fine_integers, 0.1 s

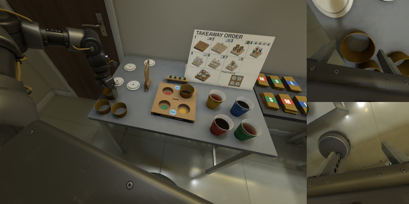R 339 -505 1060, 0 0 -100, 0 -100 0, 110. L 471 450 847, 0 1 -100, -38 -92 -1, 100. Base. Head 23 53. Camera 119 29 1378, 56 24 -80, 39 -92 0
33889,-50527,106043,-31415,1,6,11000,47082,45023,84703,-30766,6077,27,10040,0,0,0,3988,9192

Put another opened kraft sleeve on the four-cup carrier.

33851,-50551,106038,-31413,1,-1,11000,47052,44998,83635,-30766,6085,4,10040,1,-1,1,3982,9192
